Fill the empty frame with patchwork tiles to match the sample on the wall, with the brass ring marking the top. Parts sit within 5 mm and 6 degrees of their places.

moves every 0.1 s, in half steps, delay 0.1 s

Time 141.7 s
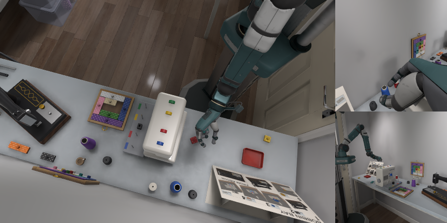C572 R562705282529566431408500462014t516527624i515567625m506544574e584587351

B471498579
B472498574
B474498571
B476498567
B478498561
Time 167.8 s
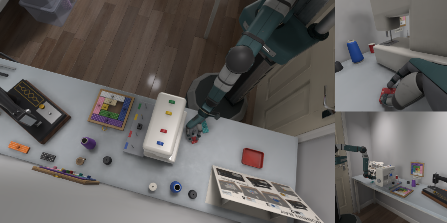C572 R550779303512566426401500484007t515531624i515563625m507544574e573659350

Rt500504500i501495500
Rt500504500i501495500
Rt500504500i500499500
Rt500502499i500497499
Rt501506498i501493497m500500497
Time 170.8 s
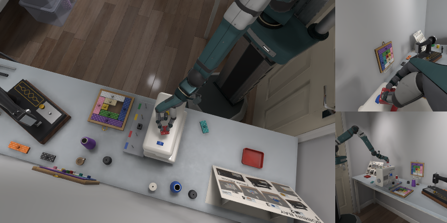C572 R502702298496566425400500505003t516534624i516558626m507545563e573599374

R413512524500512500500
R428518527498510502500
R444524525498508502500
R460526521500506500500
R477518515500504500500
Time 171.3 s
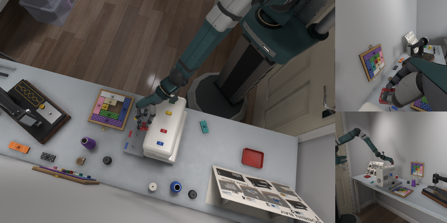C572 R485707303490566426401500514003t516534624i516558625m507545563e565607375

hold
hold
hold
hold
hold
B502500495
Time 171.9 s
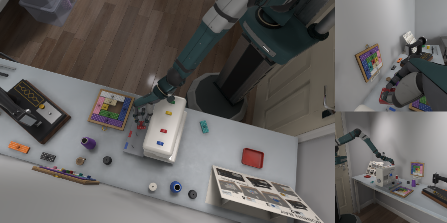C572 R483707304489566426401500515003t516534624i516558625m507545563e564608375

B507500483
B515500465
R494502501 B523499448
B528498435
R497502503 B530498429
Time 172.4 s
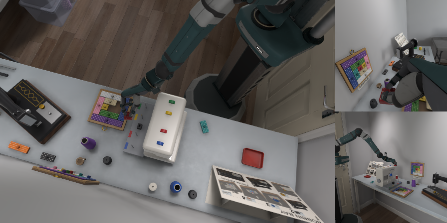C572 R461707320479566428404500527003t516534624i516558625m507545563e550608380

B530498431
B526498440
B520499453
R502498500 B512499471
R504496499500500500500t500508497
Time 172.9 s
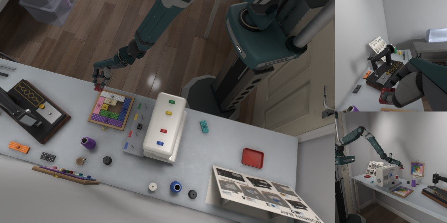C572 R434708350466566433411500545003t516534624i516558626m507545563e533608392

R505496497
hold
hold
hold
hold
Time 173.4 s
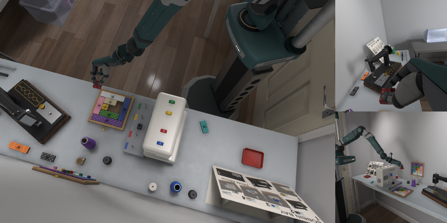C572 R434707349466566433411500545003t515534624i516558625m507545563e533608392

hold
R500520500
R500542498
R502564498
R501580496498500500500
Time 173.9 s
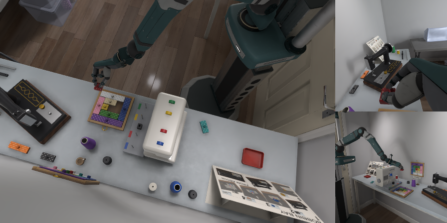C572 R434715349467566433411500545003t515534624i516558625m507545563e530613390

R502596498
R502606498496502501500
R502610500
R502612500496502501500
R502610498
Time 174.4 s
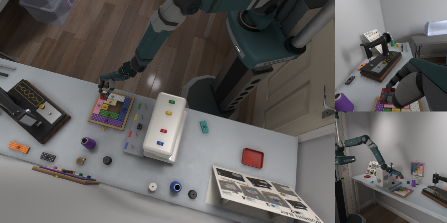C572 R434743348466564431411501546003t515534624i516558625m507545563e523636388

R502604498
R500594500498502500500
R500584502
R502570500
R502556500500500500500
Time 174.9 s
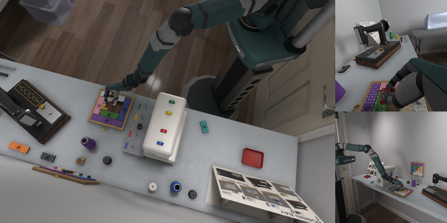C572 R435766347466563431411502546003t515534624i516558625m507545563e522659387

R500544500
R498532502
R498516502
hold
R500500502
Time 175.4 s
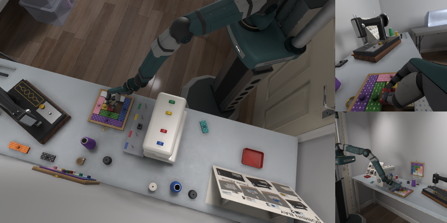C572 R435773347466563431411502546003t515534624i516558625m507545563e523667387

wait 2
R500502502
R500504502
R500510502
R500514500
R500516500
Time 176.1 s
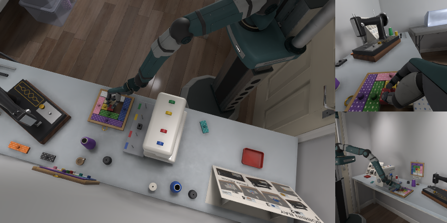C572 R435775347466564431411502546003t515534624i516558625m507545563e524669387

R500516500
R498512500
hold
hold
R498500500
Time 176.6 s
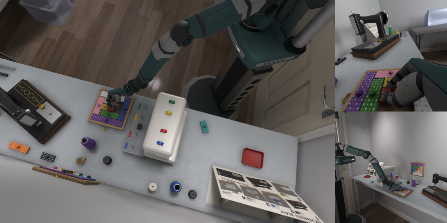C572 R435778347466564431411502546003t515534624i516558625m507545563e524672388

hold
hold
hold
Rt501504499i501495498
Rt500501500i500500501
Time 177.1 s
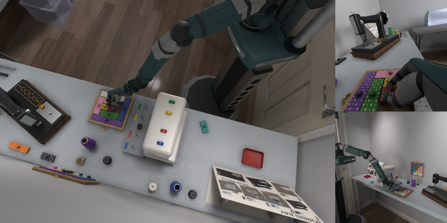C572 R434778347466564431411502546003t515534624i516558625m507545563e524673388

Rt500498500i500502500
Rt500496500i499504500
Rt500493500i499508499m500500502
Rt500493500m500497504
Rt500497500i500505500m499500506
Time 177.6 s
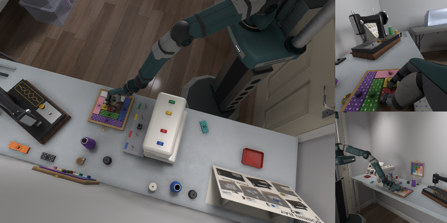C572 R434778347466564431411502546013t515528624i515565625m507544564e524673388

Rm499499508
R504490501
R510472500m500500505
R522450497500498500500i500499500
R538436494m500500502
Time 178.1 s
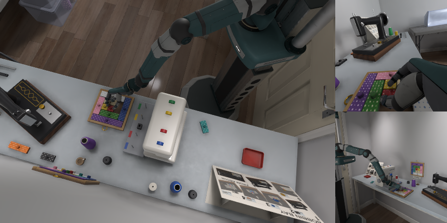C572 R437772347466563431411502546014t515527624i515567626m506544573e523665387

R551424490500496500500
R563416488502494500500m500500501
R570412484502492500500
R573410479500492498500
R574410475500492498500
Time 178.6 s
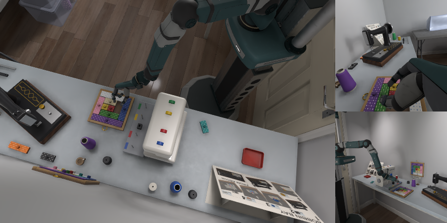C572 R453751345469564429409502541013t515527624i515567626m506544574e524637383

R574412473500490500500
R575414471500488500500
R575416469500488500500
R576418462500488500500
R577418458500486500500
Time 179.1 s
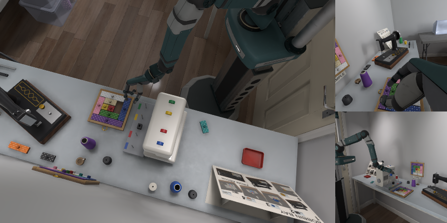C572 R472728338476564427405501533013t515527624i515567626m506544574e535612380

R576420454502484500500
R577422452502484500500
R577428450500482500500
R580432447500482500500
R584436444500480500500
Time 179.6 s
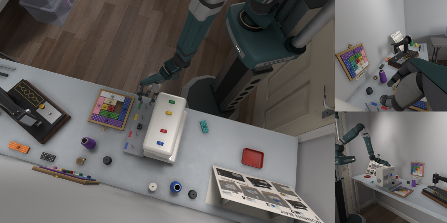C572 R492709327486565425402501519013t515527624i515567626m506544574e551594379

R588442443502480500500
R595452448502478500500
R600464453500478500500
R606480462500478500500
R611498473500478500500
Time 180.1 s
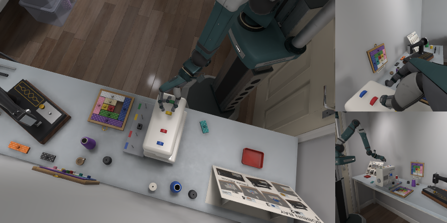C572 R516698315500566425400500500013t515527624i515567626m506544574e566583378

R611520485500478500500
R608540496500480500500
R599560504500482500500
R589576511500484500500
R575588514500486500500
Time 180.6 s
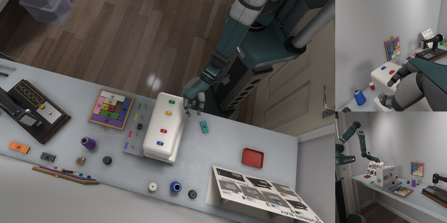C572 R542709315512566426401499483013t515527624i515567626m506544574e568589367

R562594513500488500500
R554600512500490498500
R544606513500492498500
R535610510500494500500
R527612508500494500500
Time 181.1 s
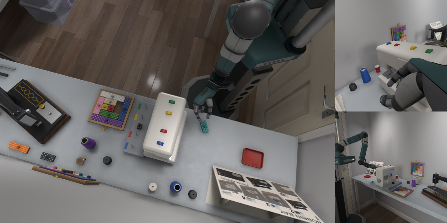C572 R556736318518566427403500475013t515527624i515567626m506544574e562619347

R520610508
R514606509
R510598506500498500500
R505586503
R503572503
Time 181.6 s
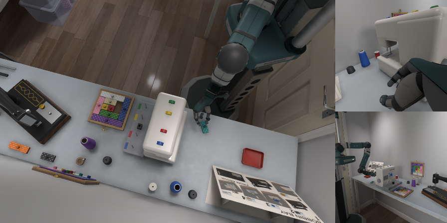C572 R559763320520566427404499473013t515527624i515567626m506544574e560648340

R500558502
R498540502
R498518502
R500504502
hold
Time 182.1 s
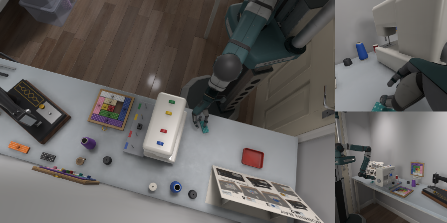C572 R560772320520566428404500473013t515527624i515567626m506544574e561657340

hold
R515502505500496500500
R531508509500494500500
R531520511500494500500
R524530507500494500500
R513532503
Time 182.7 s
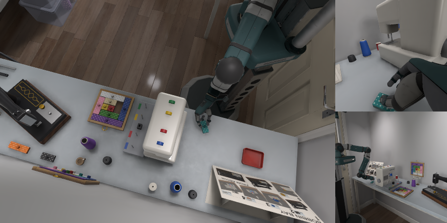C572 R565776322523566429405500469013t515527624i515567626m506544574e564662339

R504526501
hold
R500504502
hold
hold
Rt500504500i500495500
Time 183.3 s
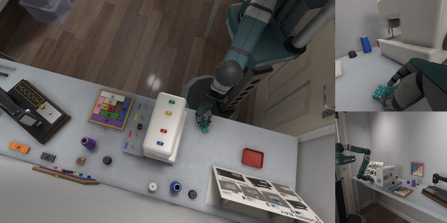C572 R566779322523566429405500468013t515527624i515567626m506544574e565666339

hold
Ri500494500
Rt500503501i500494500
Rt500503501i500494500
Rt500504500i501494500
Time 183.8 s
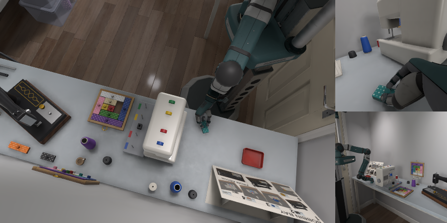C572 R566779322523566429405500468005t515531625i516559626m506544574e565666339

Rt500502499i500497499
Rt500505498i501494498m500500499
Rt500507498i501493497m500500497
Rt500505499i500496499
Rm500500497
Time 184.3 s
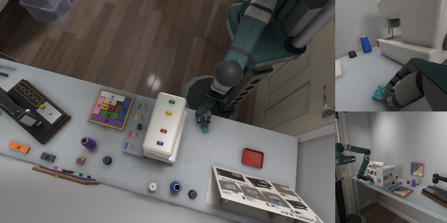C572 R566779322523566429405500468003t515532624i516557625m506544572e565666339

Ri501497499m500500497
R500496500m500500497
R498480502
R497462507500502500500
R492448520500506500500
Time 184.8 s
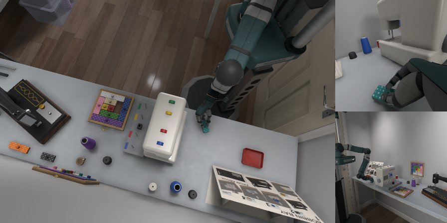C572 R566775323523566429405500469003t515533624i516558626m506544568e564662339

R486440536500510500500
R476444559500516500500t501505499i500495499
R466454577500522500500t501506498i500494498m500500499
R458462587498528500500i500493498m500500498
R452468589498532500500t501507498i501492497m500500497
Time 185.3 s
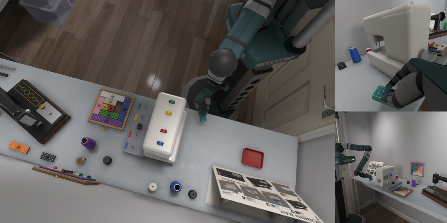C572 R558762339512566426401500484003t515533624i516557626m506544567e552655346

R452478587500532500500t501508498m500500497
R455486584500532500500t501510498i501491497m500500497
R464496576500530502500m500501498
R472504568500526502500m500501498
R480510558500522500500t501508498i501492498
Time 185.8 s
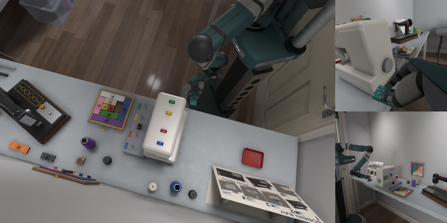C572 R548759359492566426401500511003t515533625i516557626m507545564e536659362

R486512546500518500500t501504498i501495498
R492508527t501503499i501496499m500499502
R496502511500504500500m500499503
R498500502m500499504
hold
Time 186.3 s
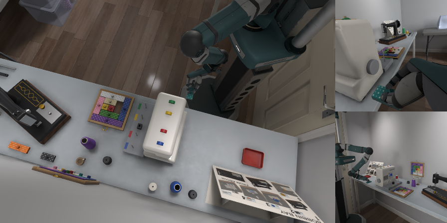C572 R546760366485566427402500519004t516532624i516558626m507544566e532663368

R500500500 B501500499
B506500495
B516500488
B528500481
B540500478
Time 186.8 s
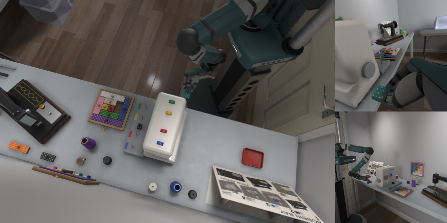C572 R537760368481566427403500525004t516532625i516557626m507544567e523663371

B550499472
B558499464
B562499459
B566499455
B567499452
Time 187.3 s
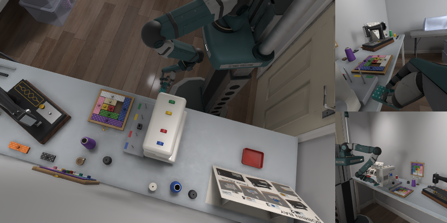C572 R500761375471566431408500539004t516532624i516557626m507544567e488663380

B567499451
B562499453
B556499456
B548499461
B539500469
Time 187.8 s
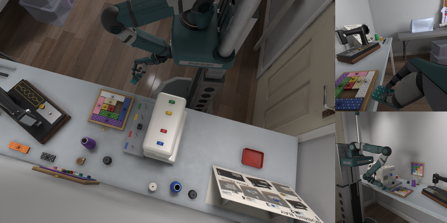C572 R464761389460566437415500553004t516532624i516558626m507544567e452663396

B528500478
R502498500500500502500 B516501486
R504498499
hold
hold
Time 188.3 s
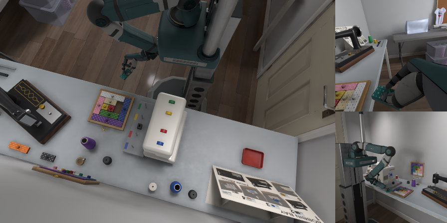C572 R455760393457566438417499556004t516532624i516558626m507544567e444663401

hold
hold
hold
hold
R494500483500494500500 B500500500
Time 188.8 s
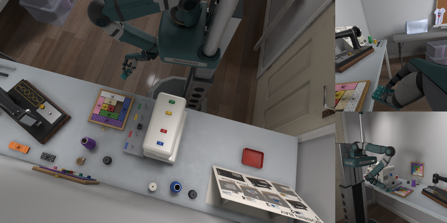C572 R455760394457566438418499557004t516532624i516558626m507544567e444663401

R488500464500488500500
R481504445500482500500
R478508431502478500500
R477510417502474500500t501505499
R477514407502472500500t501506498i500494498
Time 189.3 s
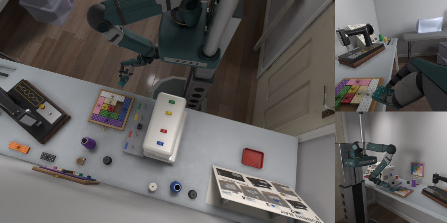C572 R451762379468566432409499542003t516532625i516558626m507544567e447657387

R476516403502472500500t501507498m500500499
R479518406502476500500i501492497m500501498
R481520416500480500500t501508498m500500497
R484522428500484500500t501509498i502491497m500500497
R487524443502488500500m500500498
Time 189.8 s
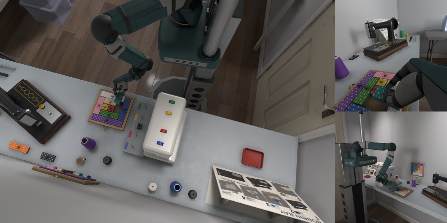C572 R445767356483567428403499522003t516533624i516557625m507544565e454653372

R491526459502492500500m500501498
R496526474500494500500i501491497
R499522486t501508498i501492498
R499514496t500505499i500495499m500500501
Rt500504499i500496499m500499502
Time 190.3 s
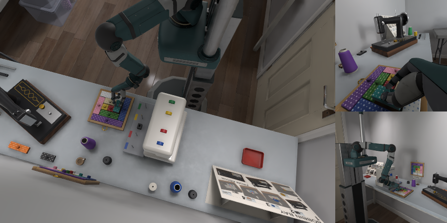C572 R444773349486567427402499518003t516533625i516557626m507545563e456657368

Rm500499503
Rm500499503
Rm500500503
R500500500500500502500
R500502500501498504500
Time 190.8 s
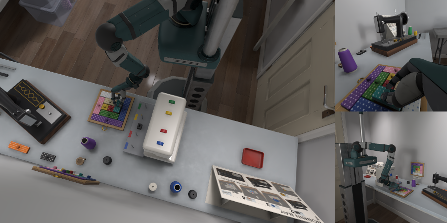C572 R444773349486567427402498517003t516533625i516558626m507544567e456658368

R500508500
R500514500
R500516500
R500516500
R500510500
